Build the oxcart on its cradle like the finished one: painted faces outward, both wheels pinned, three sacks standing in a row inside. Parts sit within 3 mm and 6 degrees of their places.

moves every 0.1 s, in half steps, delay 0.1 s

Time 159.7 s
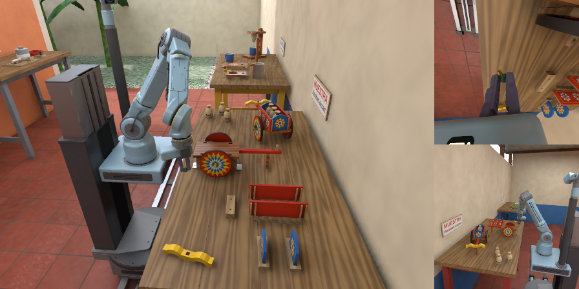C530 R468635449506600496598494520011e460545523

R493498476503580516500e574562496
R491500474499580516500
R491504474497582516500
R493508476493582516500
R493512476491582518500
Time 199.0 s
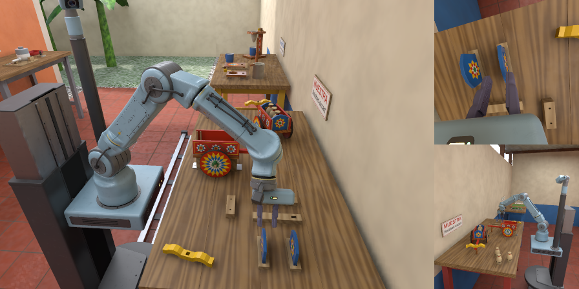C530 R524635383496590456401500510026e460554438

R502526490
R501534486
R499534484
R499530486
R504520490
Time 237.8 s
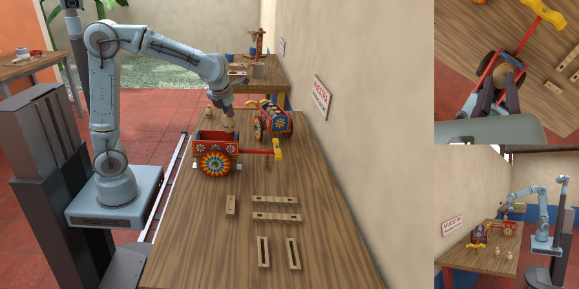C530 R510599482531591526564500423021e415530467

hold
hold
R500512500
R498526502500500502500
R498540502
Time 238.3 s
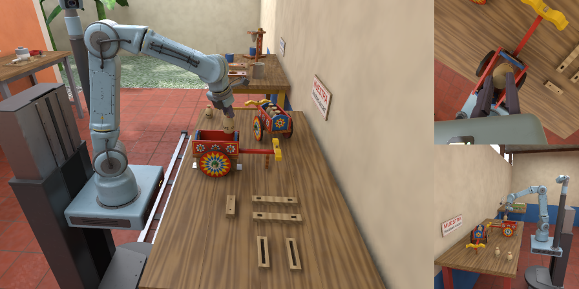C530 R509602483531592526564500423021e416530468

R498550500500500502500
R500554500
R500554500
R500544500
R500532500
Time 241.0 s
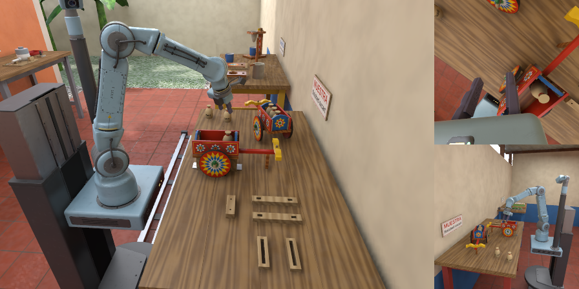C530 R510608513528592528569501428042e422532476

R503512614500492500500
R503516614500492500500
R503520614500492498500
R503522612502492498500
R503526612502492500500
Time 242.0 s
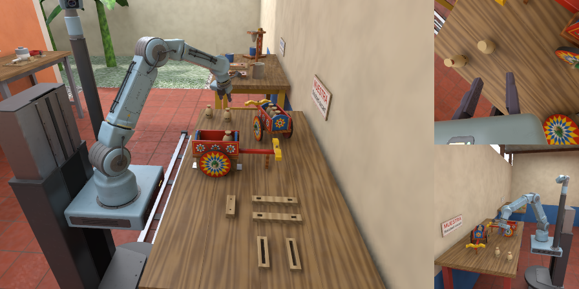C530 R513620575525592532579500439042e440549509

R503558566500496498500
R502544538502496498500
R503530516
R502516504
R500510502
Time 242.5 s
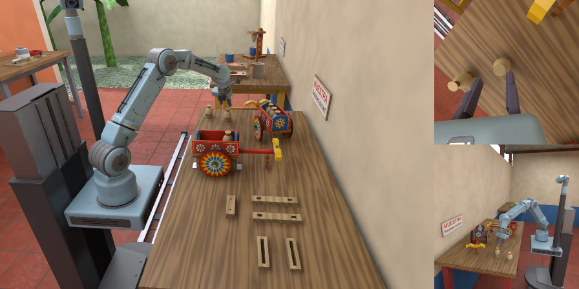C530 R514634591524591533581499442042e445560521

hold
hold
hold
R502508502
R504516506
R506524510
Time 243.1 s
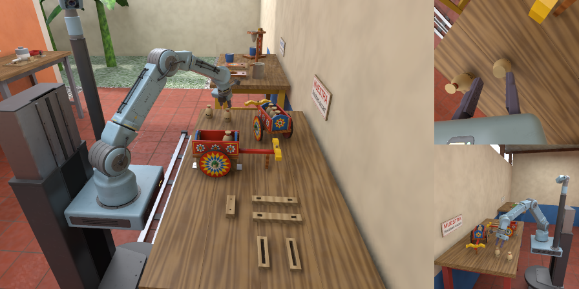C530 R514635591524591533581500442042e446560522

R504524510
R502520508
R498512506
R498506504
hold
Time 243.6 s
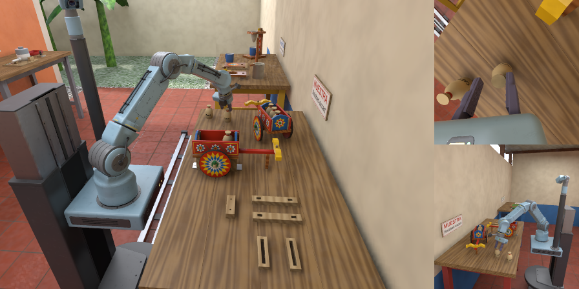C530 R515640593524591533581500442042e447563524

hold
R500500500500500500460
R500500500500500500460
R500500500500500500460
Re506500496
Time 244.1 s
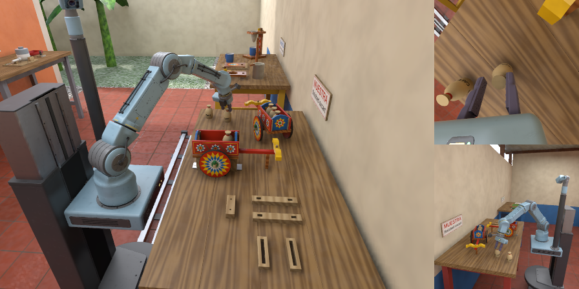C530 R515641594524591533581500442030e447564524

hold
hold
hold
hold
R500484498
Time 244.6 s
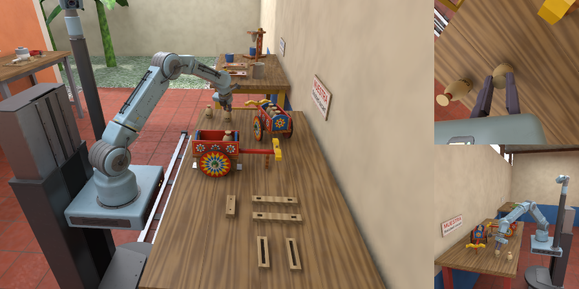C530 R515641594524591533581500442022e448564524

R500464494
R497442480
R494426464
R493420440
R490426420
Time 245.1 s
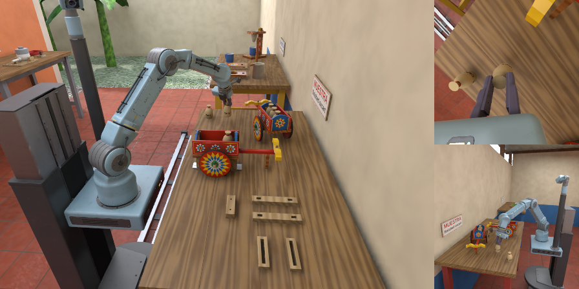C530 R514629589524591533581499442021e445558519

R488434408
R487440402
R487448400
R487454398
R487456395
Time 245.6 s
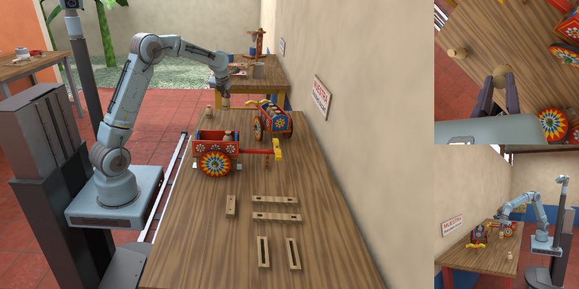C530 R510611564524591533581500442021e436542500

R487460393
R487462391
R487466391
R487470389
R487474389
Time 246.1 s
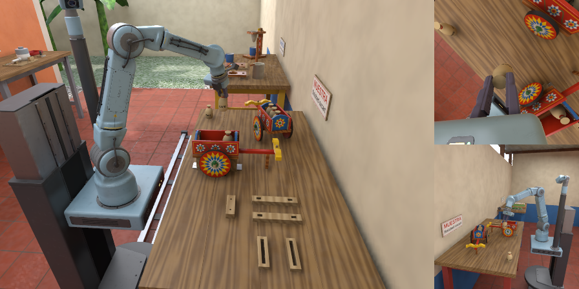C530 R506600535524591533581500442021e424533481

R487476389
R487482389
R486488385
R487494389
R487504398
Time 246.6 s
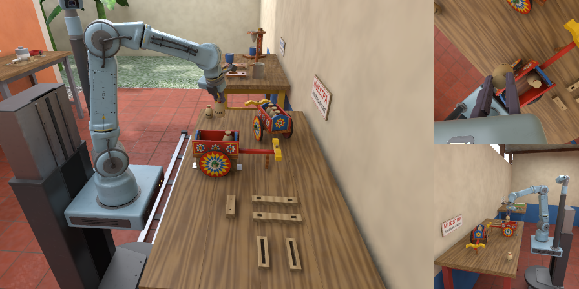C530 R502595504524591533581500442021e412529469

R490516416
R495522446
R497520472
R500514490
R500506496
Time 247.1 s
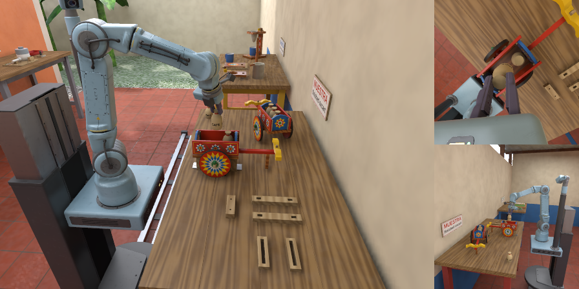C530 R499598485524591533581500442021e408529465

hold
hold
R500500500
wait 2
R500512500500500502500
R500528500500500504500
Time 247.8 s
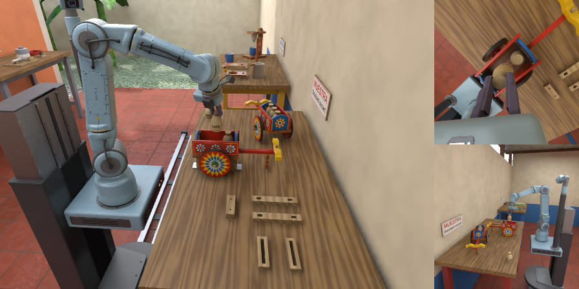C530 R499599484524591533581500442021e408529465

R500542500
R500550498
R498554500
R500552500
R500542500
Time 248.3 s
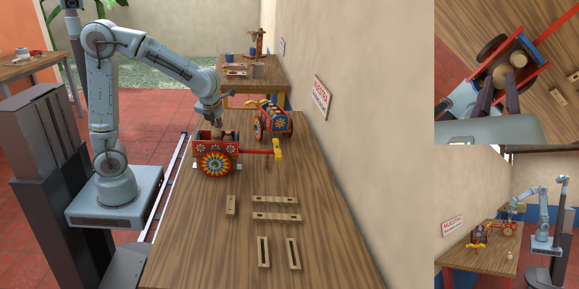C530 R499612484522592533581501442021e413530466

R500532500
R498522500
R500514500
hold
R500502500
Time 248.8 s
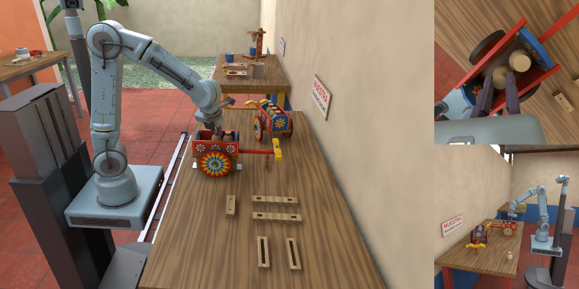C530 R499619484522592533581501442021e417530468

hold
hold
R500500500500500500511
hold
hold
hold
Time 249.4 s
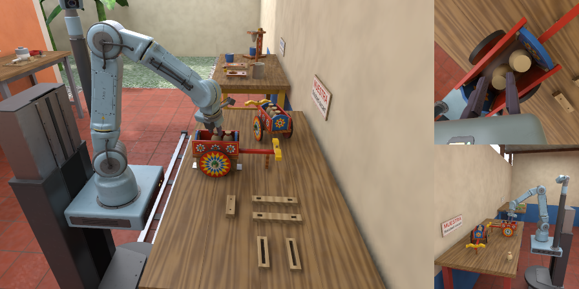C530 R499619484522592533581501442033e417530468

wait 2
R498486494
R498472490
R496460504
R495456526498498500500
R493462558498496500500
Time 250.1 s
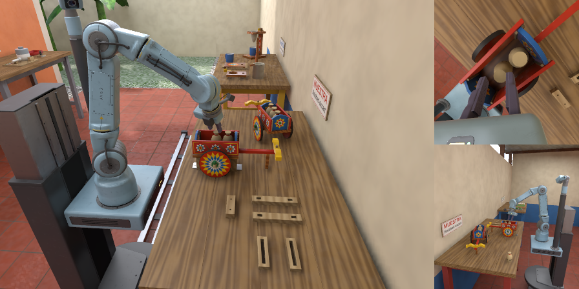C530 R498612485522592533581501442033e413530466

R492472584500494500509
R491484605500494500500
R491490611500494500500
R491498615500492500500
R489502615500492498500
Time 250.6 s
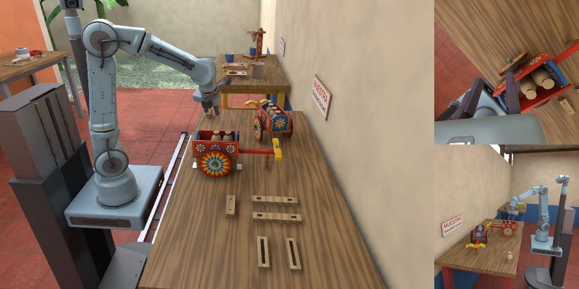C530 R496607507521592533584501446042e413530470

R489506615502492498500
R489508615502492500500
R491512613500494500500
R489514613500494500500
R491518613502492500500
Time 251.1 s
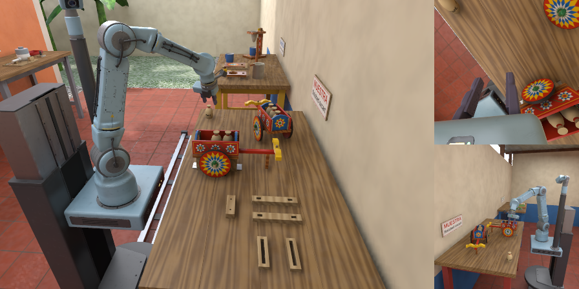C530 R494609539519592535588500452042e421532480

R491520613502492498500
R491522611500492498500
R489526611500492500500
R491530609502494500500
R491534609502494498500
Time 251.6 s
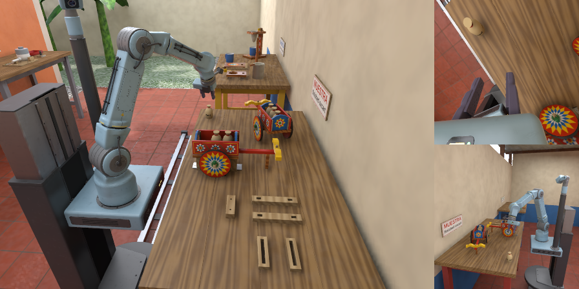C530 R492615570517592536591500458042e430539498

R491540605500492498500
R493548600500494500500
R494556584502494500500
R495558564
R498546538
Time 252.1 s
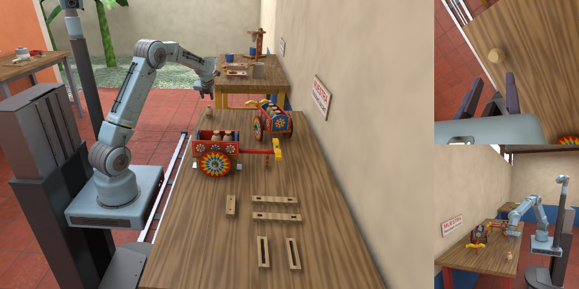C530 R490627598515592537593500464042e436552518

R499530518
R500516506
R500508502500498500500
hold
hold
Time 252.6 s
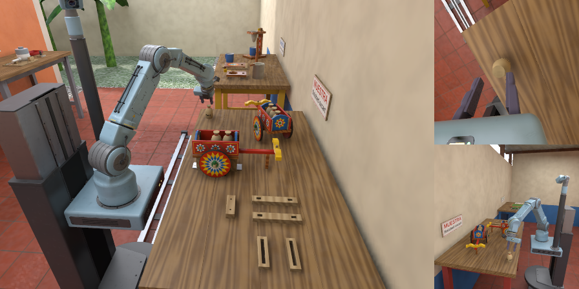C530 R490635604515591538594500465042e438557523

hold
R500508502
R502516506
R502522510
R503524512
R500520510
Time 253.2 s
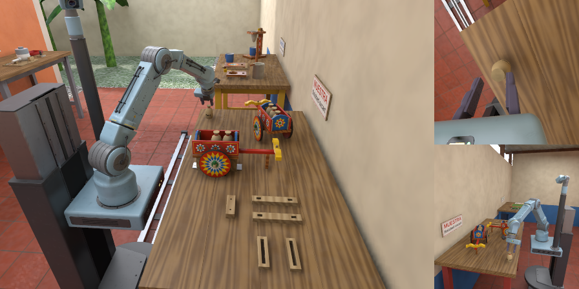C530 R490638605514591538594500465042e439559525

R498512506
R498504502
hold
R500500500500500500460
R500500500500500500460
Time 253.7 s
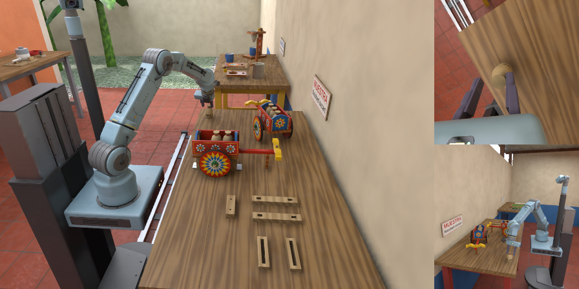C530 R490641607514591538594500465042e439561527

R500500500500500500460
hold
hold
hold
hold
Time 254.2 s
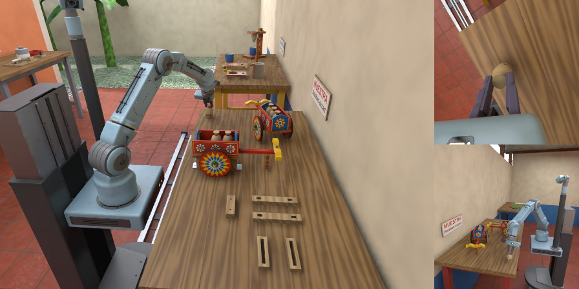C530 R490641607514591538594500465022e439561527

hold
R500484498
R500466494
R499444480500504500500
R500430464500508500500
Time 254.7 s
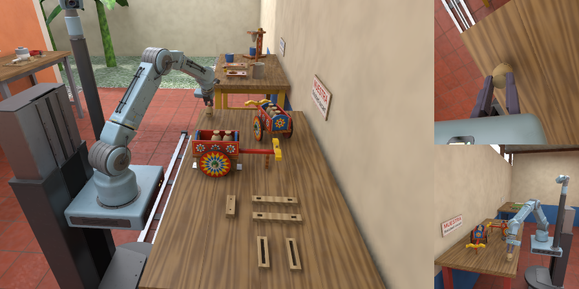C530 R490637606514591538594500465022e439559525

R499422440500512500500
R498426420498514500500
R500434408498516502500
R499442402498518502500
R501448398496520500500
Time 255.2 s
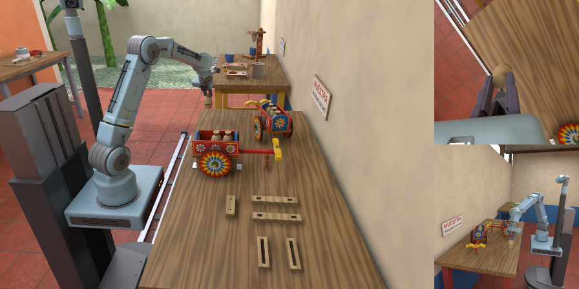C530 R489618589518592536589500455021e430545511

R499452394496520500500
R499458392498520502500
R501460390498522502500
R501464392498520500500
R501468390498520500500
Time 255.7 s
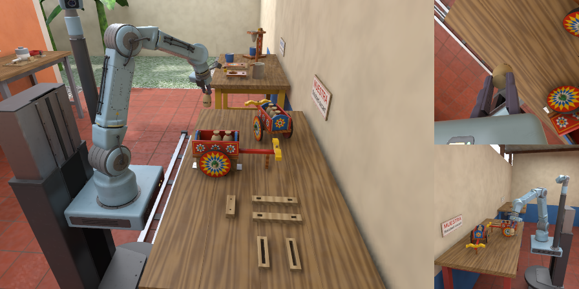C530 R489605559524592530579500439021e419534491

R501470388498520500500
R499472386500522500500
R499476388500522500500
R501478388500522500500
R501482386500522500500
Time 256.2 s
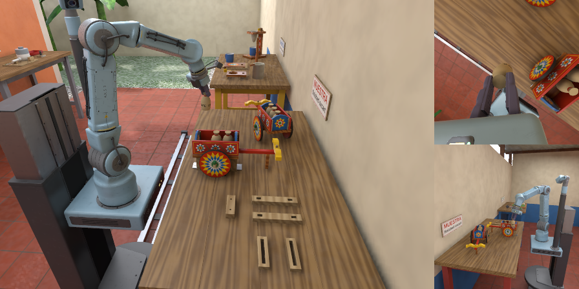C530 R488596526530592524564500423021e405529468

R500484384500522498500
R501490386500522498500
R499498390500520498500
R499510400500518498500
R500520416500516500500
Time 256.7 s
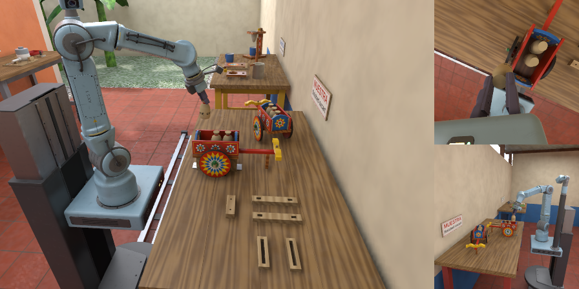C530 R487594494536591519547499412021e394529455

R501524446500510500500
R499522472
R500514490500502500500
R500506496500502500500
R502502500
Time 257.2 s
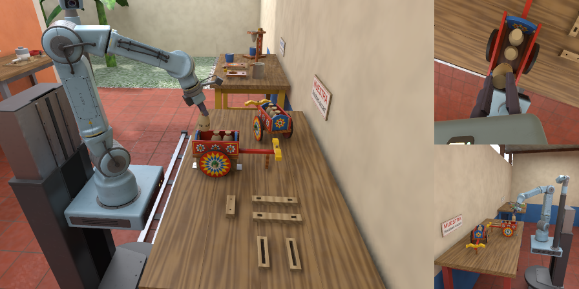C530 R487599484537591517541500409021e392529454

hold
hold
hold
R500512500
R500526500498500502500
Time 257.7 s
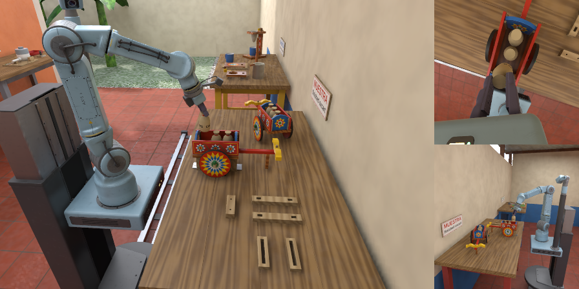C530 R487599484537591516541499409021e393529454

R500540500
R500552500
R500556500
R500552500
R498542500
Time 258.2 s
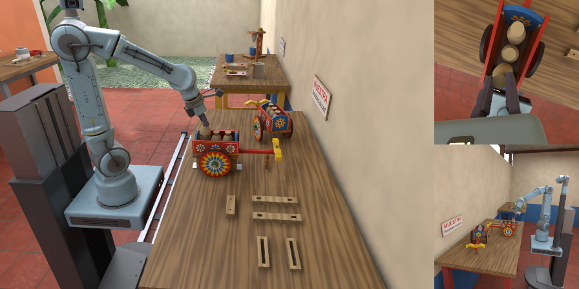C530 R487611484536592515541499409021e397529457

R500532500
R500522500
R500514500
hold
hold
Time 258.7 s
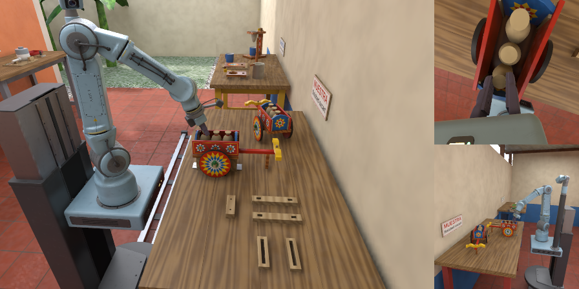C530 R487619484536592515541499409021e401529460

hold
R500500500500500500511
hold
hold
hold
hold
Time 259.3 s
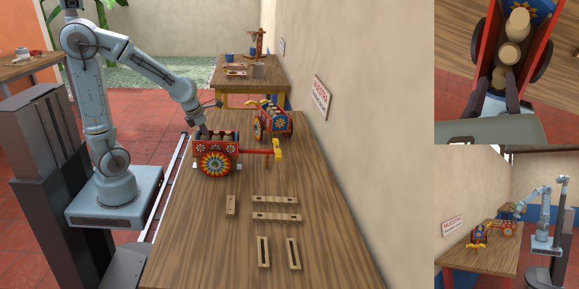C530 R487619484536592516541499409033e401529460

hold
R496486496
R490470490
R475452485e456504456
R465438484500500500539
R461432482
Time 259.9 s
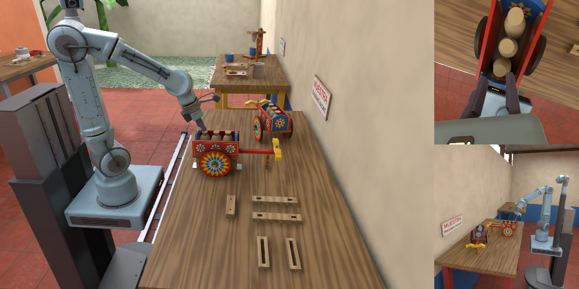C530 R483611482537592516541499409033e395529455

R461434482
R471450485
R482468491
R494486496
R498494500
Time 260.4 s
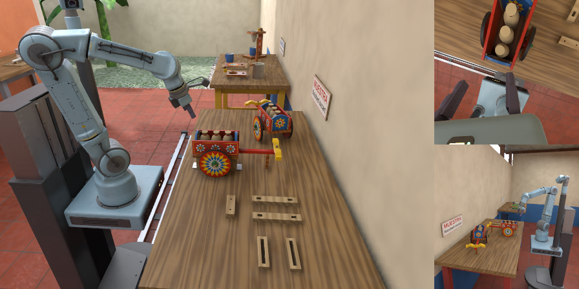C530 R475597478537592516541499409072e381532446

hold
hold
R498500500
hold
R500500500
hold
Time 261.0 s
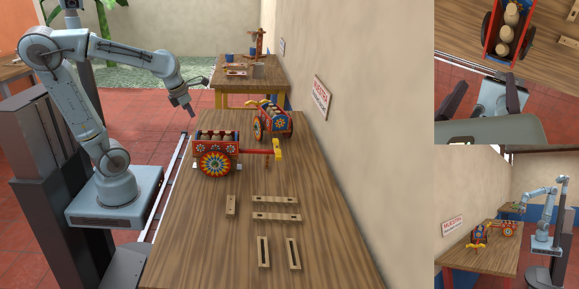C530 R475597478537592516541499409072e381532446

hold
hold
hold
hold
hold
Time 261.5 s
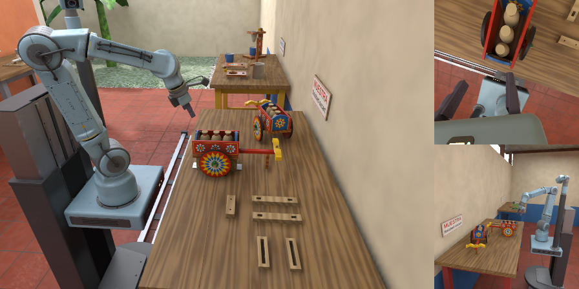C530 R475597478537592516541499409072e381532446

hold
hold
hold
hold
hold
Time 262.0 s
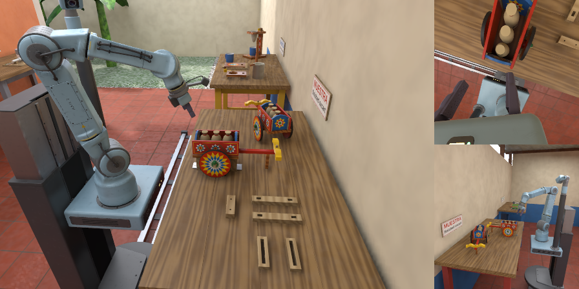C530 R475597478537592516541499409072e381532446

done
